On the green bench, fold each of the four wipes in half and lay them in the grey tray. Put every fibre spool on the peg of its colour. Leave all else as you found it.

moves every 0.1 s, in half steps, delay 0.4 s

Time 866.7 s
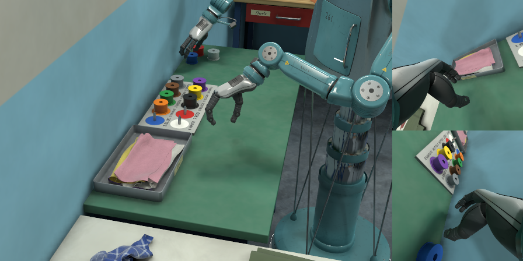C529 R501706774466591523443500418063t515508624i522586626m504586625e576611805 L525690608488599495593513533050t515485624i521421625m504421625e618658584

R510506562499486497500e473472483
R511508561499488497500e483490490
R507508552500492500500e487502494
R504512537500494500500e496510498
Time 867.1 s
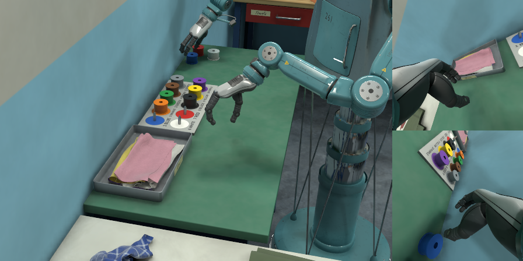C529 R501706780465591523444500417063t515508624i522586626m504586625e574607804 L525690608488599495593513533050t515485624i521421625m504421625e617659583

R502518523
R499522511
R497518505
hold
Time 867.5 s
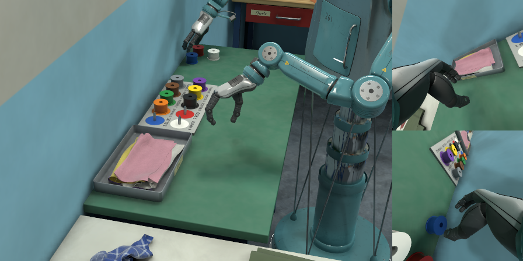C529 R503707792464591519452500412063t515508624i522586626m504586625e569604802 L525690608488599495593513533050t515485624i521421625m504421625e617659583

hold
hold
hold
hold
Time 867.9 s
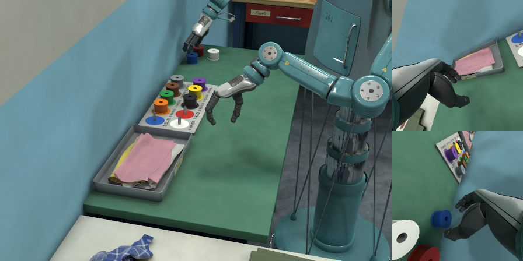C529 R503711796464592519453500412063t515508624i522586626m504586625e570609802 L525690608488599495593513533050t515485624i521421625m504421625e617659583

hold
Re508504506
R501502498
R499510497
R500514500e522530510
R503520504e539548516
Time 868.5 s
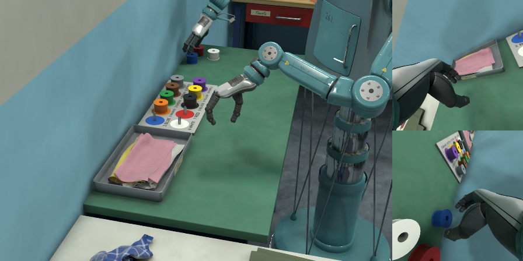C529 R503711796464591519453500412063t515508624i522586626m504586625e570609803 L525690608488599495593513533050t515485624i521421625m504421625e617659583

R500524500e544562514
R498528499
R499528497
R501526498
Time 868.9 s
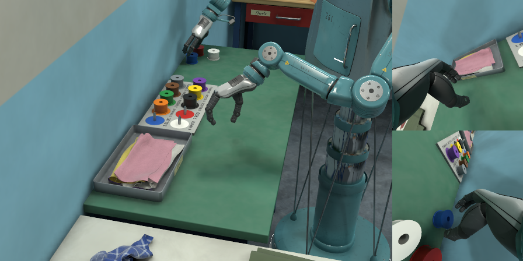C529 R503713795464591519453500412063t515508624i522586626m504586625e573613804 L525690608488599495593513533050t515485624i521421625m504421625e617659583

R501520498
R500510500
hold
hold
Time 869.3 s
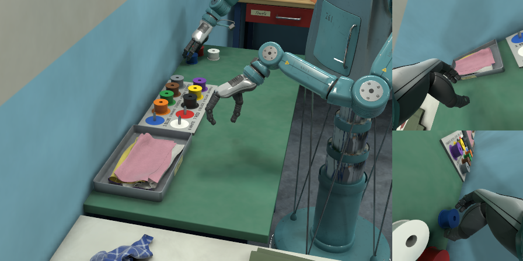C529 R503718795464591519453500412063t515508624i522586626m504586625e580624806 L525690608488599495593513533050t515485624i521421625m504421625e617659583

Rm500499500
Rt500505500i499496500m500495500
hold
Ri500495500m500495500
Rt500504500i500495500m500495500
Rt500504500i500495500m500495500
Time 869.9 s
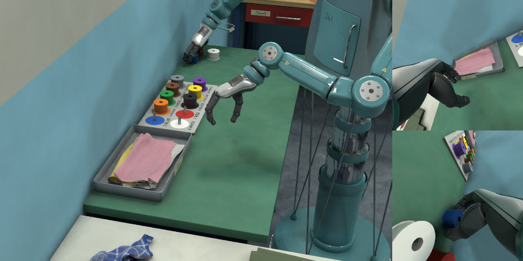C529 R503721795464591519453500412063t515508624i522586626m504586625e580627805 L525690608488599495593513533050t515485624i521421625m504421625e617659583

Rt500504500i500495500m500495500
Rt500504500i500495500m500495500
Rt500504500i500495500m500495500
Rt500499500i500498500m501500500
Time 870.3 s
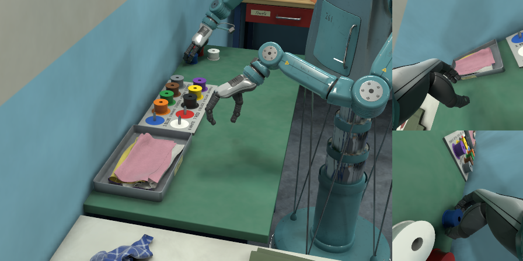C529 R503721795464591519453500412052t515513624i521580626m504579625e580627805 L525690608488599495593513533050t515485624i521421625m504421625e617659583

Rt500504499i500498499m500499499
Rt501509499i500496499m500498499
Rt501512498i500494499m500496499
hold
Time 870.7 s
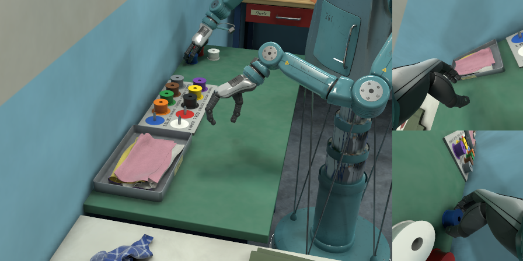C529 R503721795464591519453500412044t515516625i521575626m504574626e580627805 L525690608488599495593513533050t515485624i521421625m504421625e617659583

Rt500511499i500492499m500495499
hold
hold
hold
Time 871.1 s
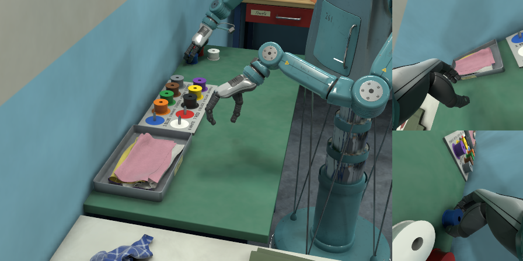C529 R503721795464591519453500412043t515517624i521574625m504574625e580627805 L525690608488599495593513533050t515485624i521421625m504421625e617659583

hold
Re492492498
Re484486497
hold
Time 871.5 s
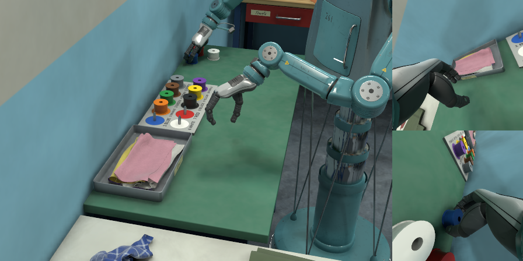C529 R503721795464591519453500412042t515516624i521574625m504574625e580627805 L525690608488599495593513533050t515485624i521421625m504421625e617659583

Re490490498
hold
Re488488497
hold
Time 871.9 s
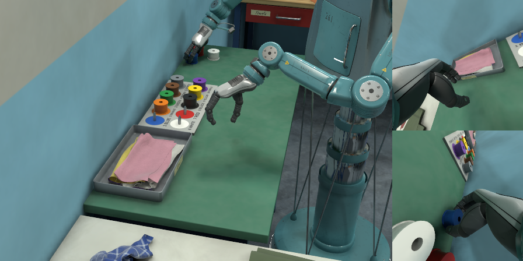C529 R503721795464591519453500412042t515516625i521574625m504574625e578625805 L525690608488599495593513533050t515485624i521421625m504421625e617659583

Re488492497
Rt502512498i499494499
hold
Re495492497
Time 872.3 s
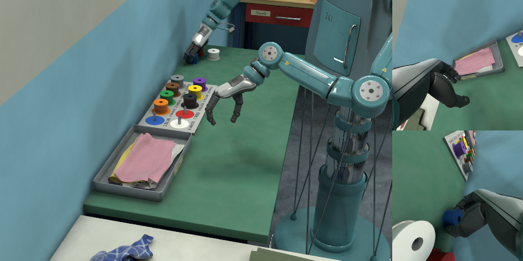C529 R503721795464591519453500412042t515516624i521573625m504574625e576623804 L525690608488599495593513533050t515485624i521421625m504421625e617659583

hold
hold
Re493494497
hold
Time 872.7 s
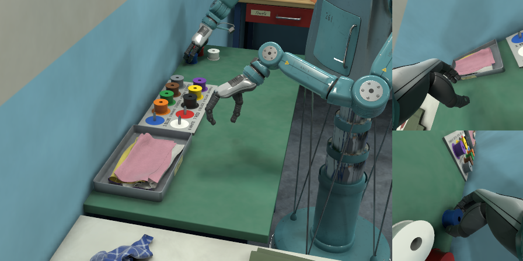C529 R502721795464591519453500412042t515517624i521574625m504574625e575622804 L525690608488599495593513533050t515485624i521421625m504421625e617659583

R499494502
R502488501
R502476501
R503470499
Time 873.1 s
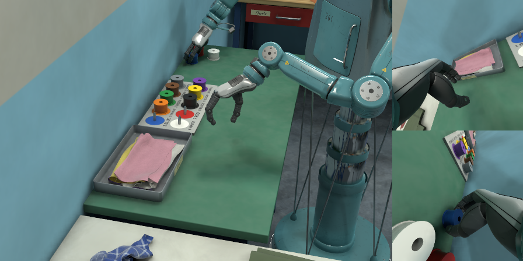C529 R503721795464591519453500412042t515517624i521574625m504574625e574621803 L525690608488599495593513533050t515485624i521421625m504421625e617659583

R501464498
R501456498t500511499i500493499
R502458486500502500500
R503466470500508500500
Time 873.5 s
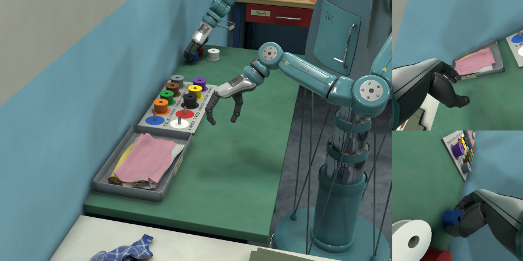C529 R503718795464591519453500412042t516517624i521574625m504574625e574619804 L525690608488599495593513533050t515485624i521421625m504421625e617659583

R503480451500514500500
R502488435500518500500
R502494426500518500500
R500496425500518500500
